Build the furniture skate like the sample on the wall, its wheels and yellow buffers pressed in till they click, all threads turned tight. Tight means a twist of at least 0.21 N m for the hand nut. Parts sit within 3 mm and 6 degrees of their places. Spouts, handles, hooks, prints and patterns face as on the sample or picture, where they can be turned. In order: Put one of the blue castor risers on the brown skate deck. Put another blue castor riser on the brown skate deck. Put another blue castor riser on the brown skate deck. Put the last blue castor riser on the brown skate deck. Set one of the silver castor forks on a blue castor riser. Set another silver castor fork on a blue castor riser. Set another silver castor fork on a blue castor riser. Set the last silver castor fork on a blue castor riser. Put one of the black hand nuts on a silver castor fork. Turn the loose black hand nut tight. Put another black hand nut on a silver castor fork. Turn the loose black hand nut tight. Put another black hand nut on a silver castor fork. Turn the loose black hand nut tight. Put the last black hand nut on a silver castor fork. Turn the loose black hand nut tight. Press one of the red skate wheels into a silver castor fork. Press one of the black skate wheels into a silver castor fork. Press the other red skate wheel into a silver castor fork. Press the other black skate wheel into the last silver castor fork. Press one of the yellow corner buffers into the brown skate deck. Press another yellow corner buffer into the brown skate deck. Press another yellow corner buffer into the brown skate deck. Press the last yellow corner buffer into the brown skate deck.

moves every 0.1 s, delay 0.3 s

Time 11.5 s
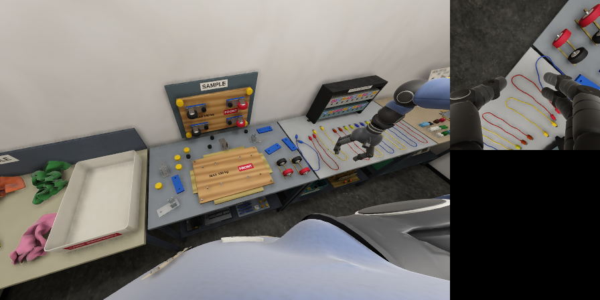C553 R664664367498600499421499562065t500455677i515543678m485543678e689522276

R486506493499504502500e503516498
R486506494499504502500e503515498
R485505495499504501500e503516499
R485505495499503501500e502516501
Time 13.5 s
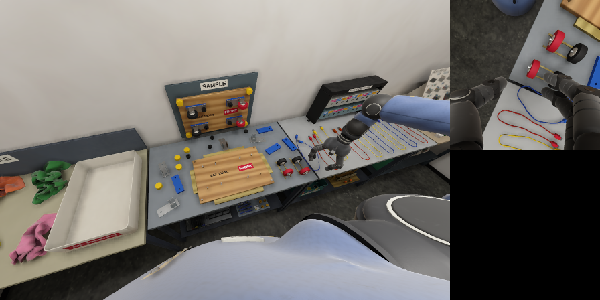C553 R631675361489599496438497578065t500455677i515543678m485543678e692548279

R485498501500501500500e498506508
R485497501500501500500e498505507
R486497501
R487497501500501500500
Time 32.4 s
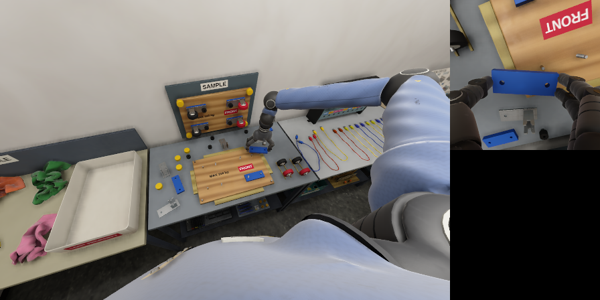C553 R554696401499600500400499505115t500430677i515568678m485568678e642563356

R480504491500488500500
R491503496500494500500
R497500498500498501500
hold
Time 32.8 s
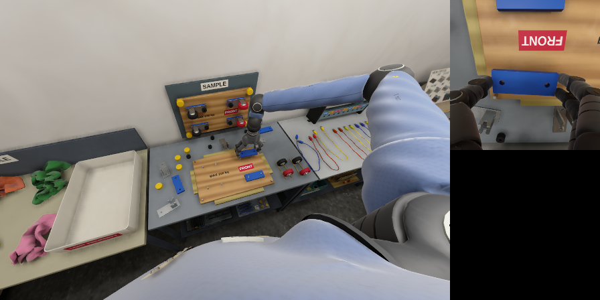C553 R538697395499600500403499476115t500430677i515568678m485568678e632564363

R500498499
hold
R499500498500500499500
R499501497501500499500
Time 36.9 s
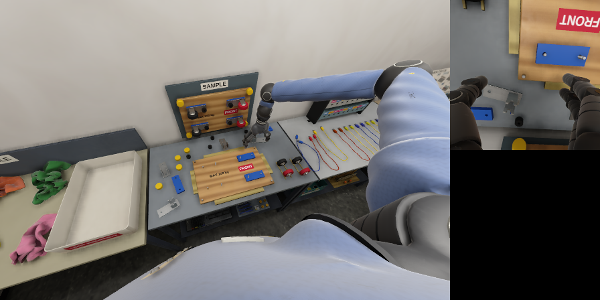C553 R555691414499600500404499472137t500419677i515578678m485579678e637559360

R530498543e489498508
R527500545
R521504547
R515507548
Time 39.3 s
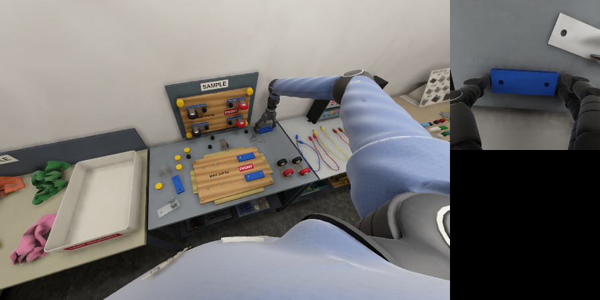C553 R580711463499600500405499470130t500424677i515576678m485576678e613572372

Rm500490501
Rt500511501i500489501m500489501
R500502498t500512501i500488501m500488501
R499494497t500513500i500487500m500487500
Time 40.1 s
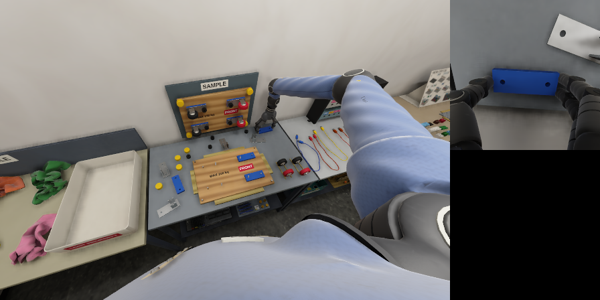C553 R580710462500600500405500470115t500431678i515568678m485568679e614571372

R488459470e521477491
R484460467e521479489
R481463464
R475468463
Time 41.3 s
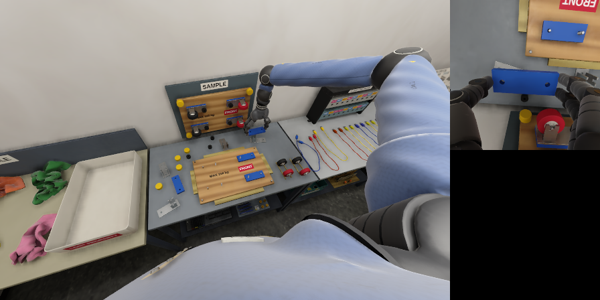C553 R550678426500600500404500471115t500431677i515568678m485568678e632552364

R453509472e475511513
R453508472e473511513
R454507472500501501500e473511512
R454507472e470513512
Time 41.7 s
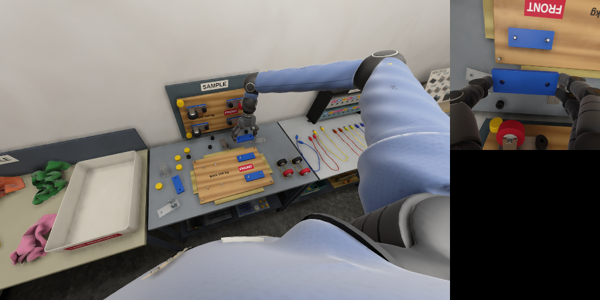C553 R530682414500600500404500471115t500431677i515568678m485568678e622556369

R454508472e468513512
R453509472e465513512
R453509473e464514511
R453509473e462515510
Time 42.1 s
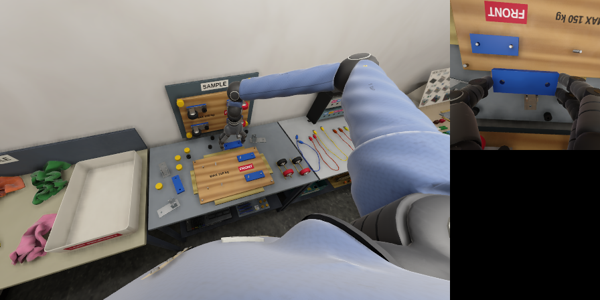C553 R510686402499600500404499472115t500431677i515568678m485568678e610560375

R454510472e461514509
R456511473500500501500e462514507
R460512476
R471512482
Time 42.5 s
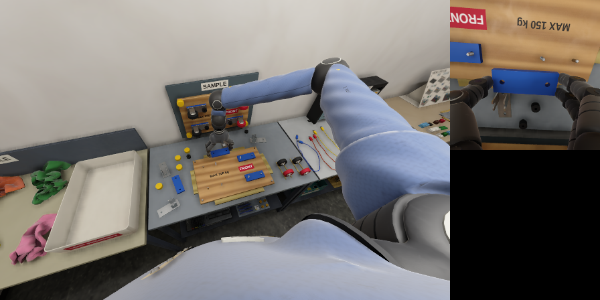C553 R490690390499600500404499472115t500431677i515568678m485568678e593565380

R483511489
R493505495
hold
hold
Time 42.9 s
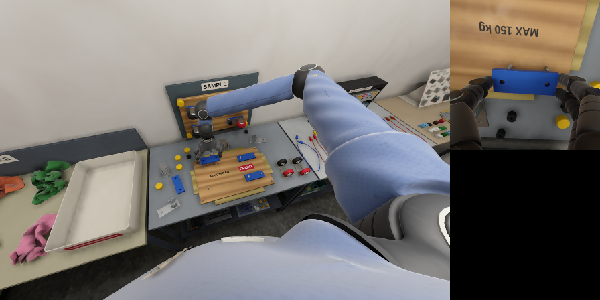C553 R476696382499600500404499472115t500431677i515568678m485568678e578572383

R499499498500501500500
R499499496
R500499495
R501499494501500499500
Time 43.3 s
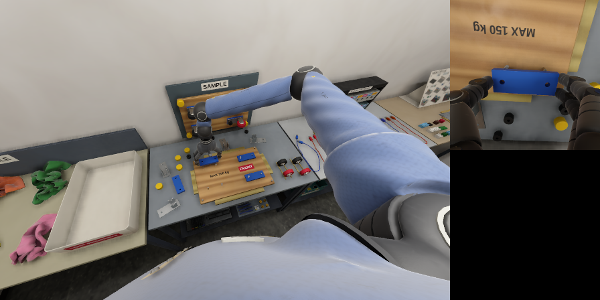C553 R475698381498600500404498472115t500431677i515568678m485568678e577573383

R502499493
R501499493501500499500
R501499494
R500499493501500500500
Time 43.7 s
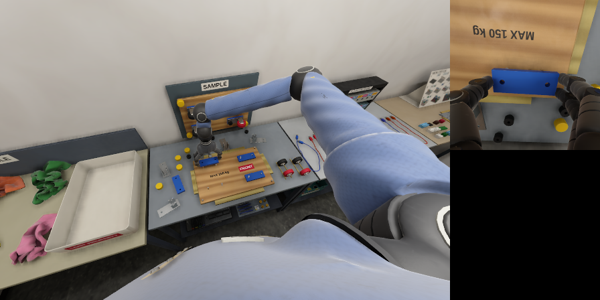C553 R475698379499600500404499473115t500431677i515568678m485568678e576573383

R500501494
R500503497
R500504499
R499504499
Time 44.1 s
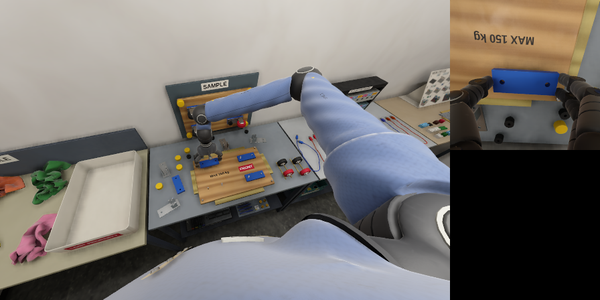C553 R476698377499600502404500473115t500431677i515568678m485568678e576574383

R499504499
R499504499
R500504499
R500504499
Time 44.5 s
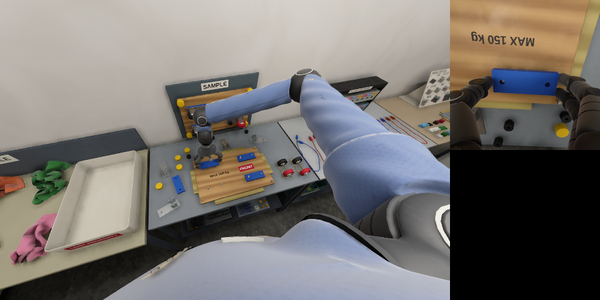C553 R476700376499600501404500473115t500431677i515568678m485568678e576575382

R499504499
R499505499
R499505499
R499504498e497502500
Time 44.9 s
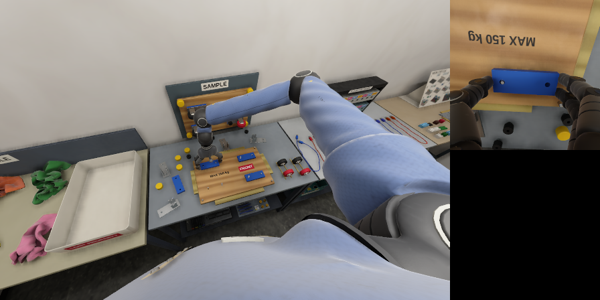C553 R476703377500600501404500473115t500431677i515568678m485568678e576577382

R499504498
R499503499
hold
hold
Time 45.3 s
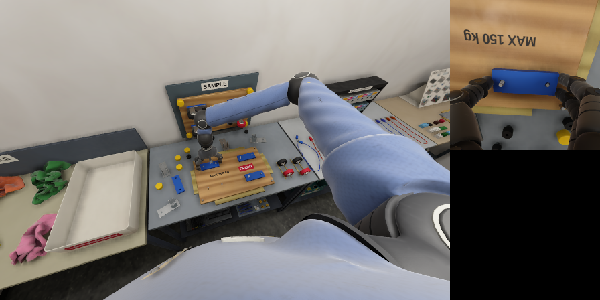C553 R476705376500600502404500473115t500431677i515568678m485568678e575578382

R500500499t500510501i500493501m500493501
Rt500502500i500498500m500498500
Rt500499500i500501500m500501500
Rt500498500i500502500m500502500
R499497498t500497500i500504500m500504500
R499494498t500495500i500506500m500506500
R499489499t500495500
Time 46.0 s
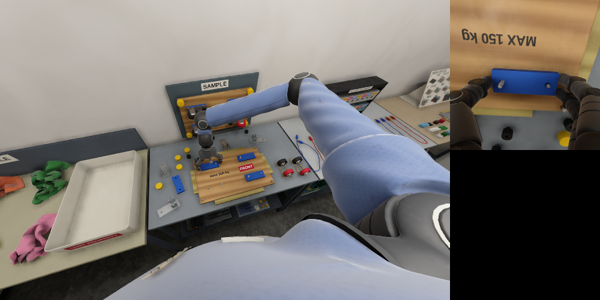C553 R476706377499600501404500473117t500429677i515569678m485569678e576578382

R499486499m500502500
R499490499
R500496499500500499500
hold
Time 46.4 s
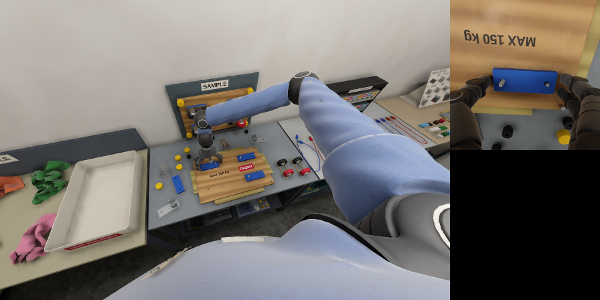C553 R476704376499600502404500473127t500424677i515574678m485574679e576577382

Rm500501499
R499496499t500505499i500495500m500497499
R497485498t500513499i500487500m500489499e498485503
R494474496m500488500e491468506
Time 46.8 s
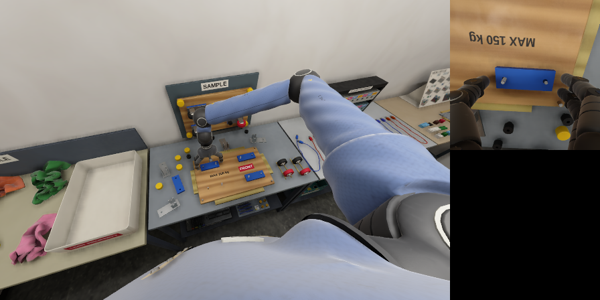C553 R476702376500600501404500473129t500423677i515575678m485575679e576576383

R484475489500498500500t500508500i500487500m500487500e482471506
R473483483500496500500t500505500i500487500m500487500e473488504
R467493478500495499500t500504500i500487500m500487500e467499503
R464500476499495500500t500506500i500488500m500487500e463506501
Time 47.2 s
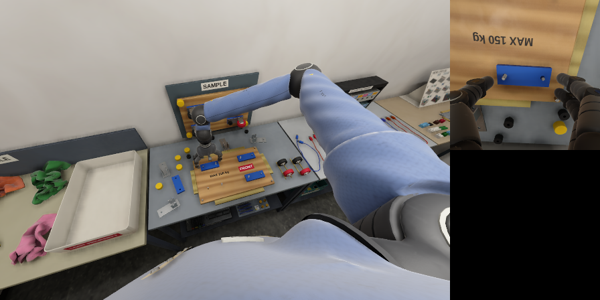C553 R475696376500600502404500473110t500433676i515565678m485566678e574569384

R463504476499495500500t500508500i500489500m500488500
R463506476500495500500t500509500i500495500m500495500
R463507475500495500500t500510500i500496500m500496500
R462507475500495500500t500510500
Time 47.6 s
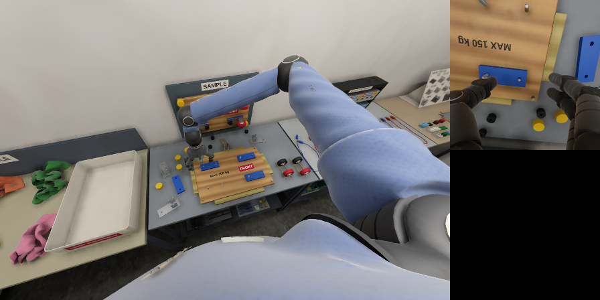C553 R462692368500600501406501466090t500439676i515550678m485551678e560566385

R463508476500495500500t500501500i500497500m500497500e460510494
R464508476499495500500t500505500i500493500m500493500e461509493
R467509478499496500500t500501500i500499500m500499500e467509493
R472510481500496501500t500508500i500496500m500496500
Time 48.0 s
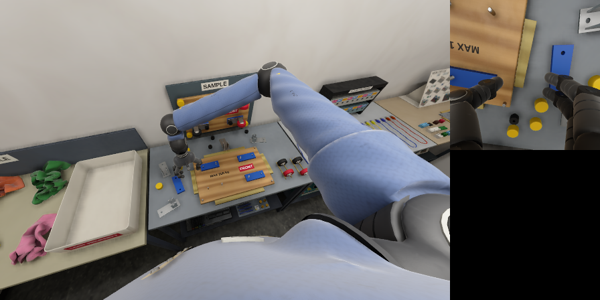C553 R447696358500600501409501459072t500450676i515544678m485545678e542571384

R481510487t500503500i500503500m500502500
R490510492m500502500
R496506497500499500500
hold
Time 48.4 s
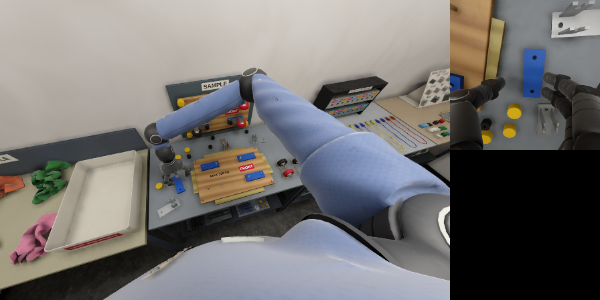C553 R433700349501600500412500453065t500453676i515541678m485541678e527575381

R499499499
hold
hold
hold
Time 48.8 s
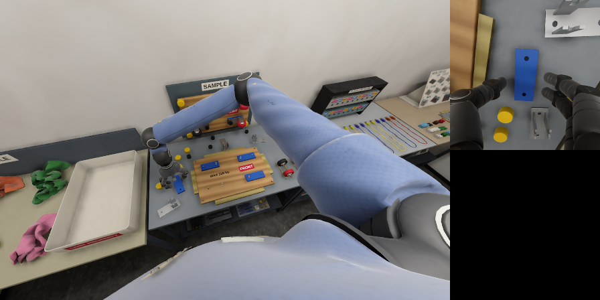C553 R430703347500600500412500452064t500456676i515543678m485543678e524577380

R500506498t500501500i500499500m500499500
R500513498t500505500i500496500m500497500
R500517498t500503500i500497500
R499516499t500504500i500497500m500497500
R499510499t500509498i500493499m500492499
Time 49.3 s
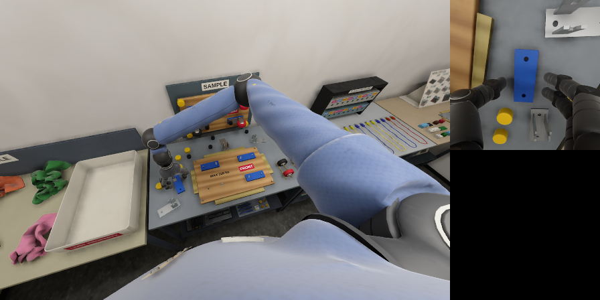C553 R430705347500600500412500452064t500456676i515543678m485542678e524578380

R499502499501500501500t500502500i500498500m500499500
Rt500507499i500494500m500495500
Rt500496501i500500501m500502501
Rt500502501i500497501m500497501
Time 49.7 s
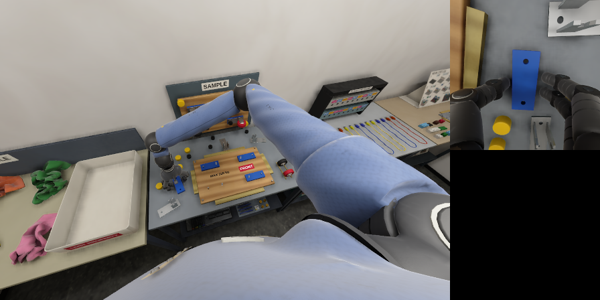C553 R430711347500600500412500452052t500463676i515538677m485537677e524582379

R500502499t500509501i500489501m500490501
Rm500488500
Rt500505500i500488500m500494500
Rt500503499i500500499m500497499
Rt500509497i500496498m500494498
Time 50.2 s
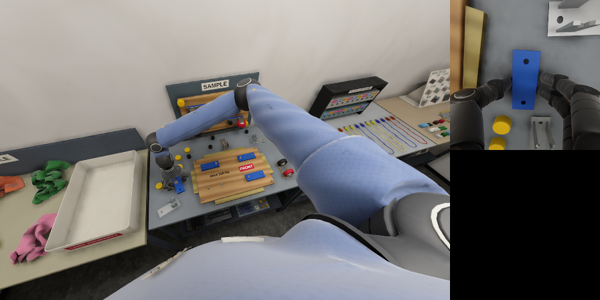C553 R430710347499600500412499452048t500465677i515536678m485534678e524582379

Rt500515495i500492497m500490496
Rt500516495i500490497m500488496
Rm500487497
Ri500490498
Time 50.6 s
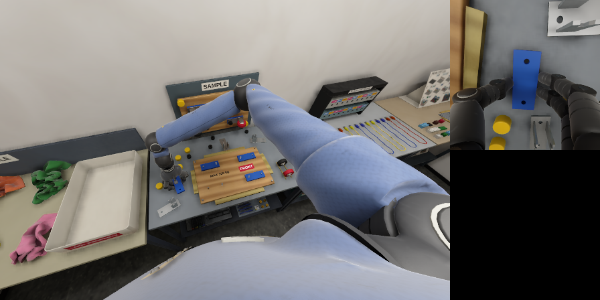C553 R430710347499600500412500452041t500468676i515532678m485532678e524582379

R501501499
R503494499500498500500
R508485498500495499500
R517479496500488499500e512480507
R527479495500481500500e521477509
R538481493500473500500e530477510
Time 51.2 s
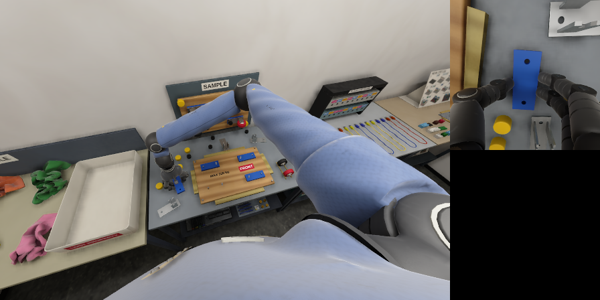C553 R431710347499600500413500451040t500469676i515532678m485531678e525582379

R546484492499468499500e536477510
R549486493499466499500e537477508
R549489492499465499500e539478507
R549490492499465499500
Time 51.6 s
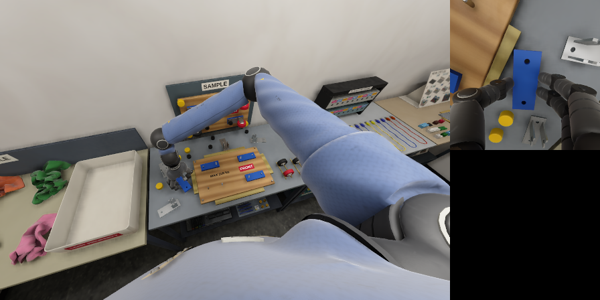C553 R442702345500600500430500429040t500469676i515532678m485531678e533572383

R548492492499465499500
R544495493499466499500
R539498493499468499500
R527501495500476499500e523493501
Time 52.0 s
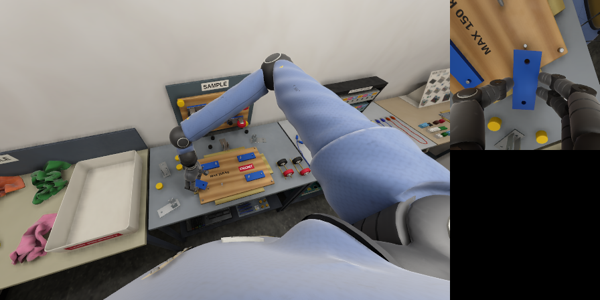C553 R464697342500600499475499403040t500469676i515532678m485531678e550563386

R515504497500484500500e512497499
R505503498500492499500
hold
hold
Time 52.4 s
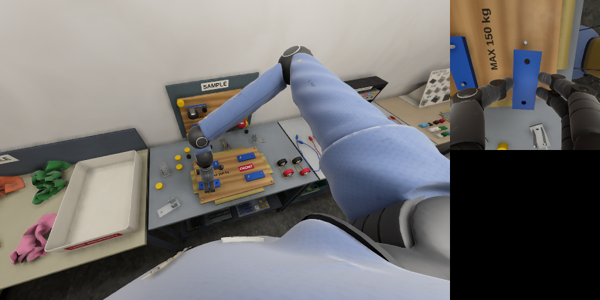C553 R480696339500600499520499402040t500469676i515532678m485531678e562558386

R499499499500500500500
hold
hold
R500499499
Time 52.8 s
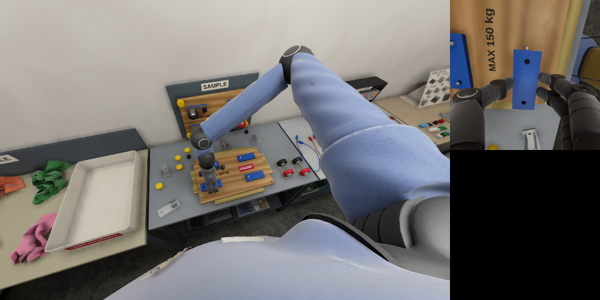C553 R482698339501600499527499404040t500469676i515532678m485531678e563558386

R502499499
R504500500
R505500501500499501500
R505500501
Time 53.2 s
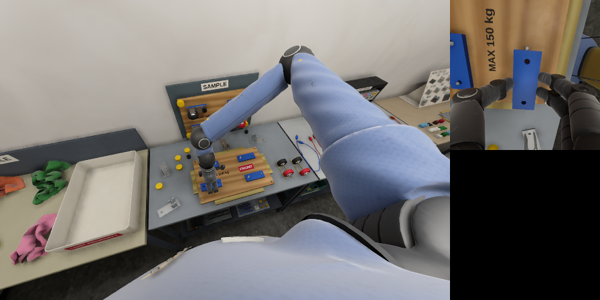C553 R482698339501600499527499404040t500469676i515532678m485531678e563558386

R505500500
R504500500
R504500500500500501500
R505500500
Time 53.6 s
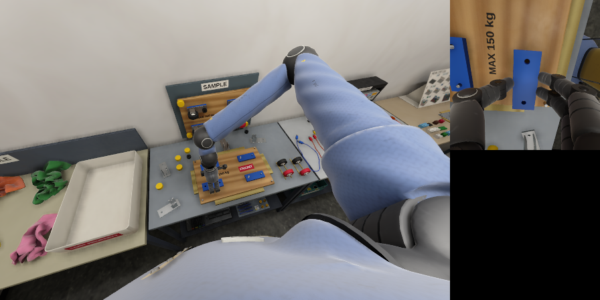C553 R484698340500600499528499404040t500469676i515532678m485531678e567559386

R505501500
R502503499500499500500
R500504499
R499504499
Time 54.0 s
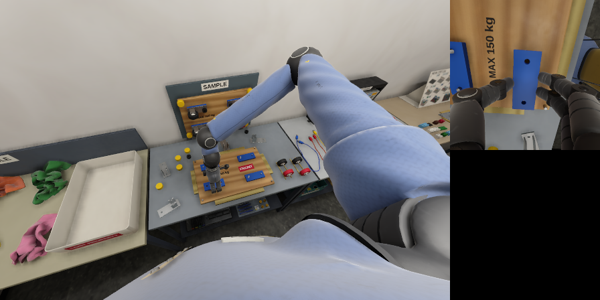C553 R486699340499600499528499404040t500469676i515532678m485531678e570559385

R499504499
R499505499
R500505499
R500504499
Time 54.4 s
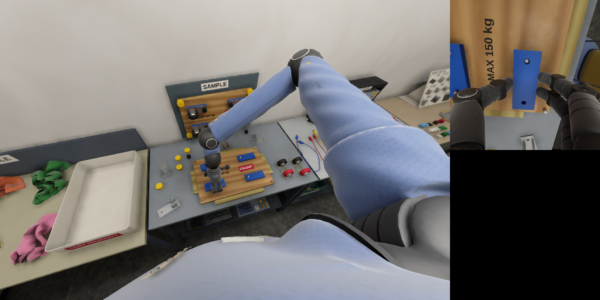C553 R487701341499600498529499404040t500469676i515532678m485531678e571561385

R499504499
R499504499
R499504499
R499504499
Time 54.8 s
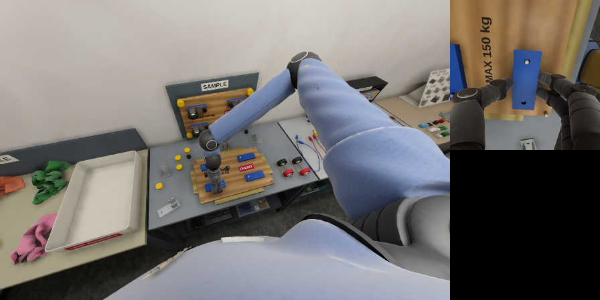C553 R487703341499600498529499404040t500469676i515532678m485531678e571563385

R500505498
R500504499
R499502499
R499499499
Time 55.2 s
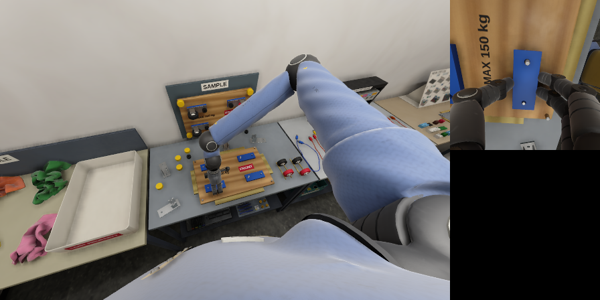C553 R487706341499600498529499404040t500469676i515532678m485531678e570565385

hold
hold
hold
hold
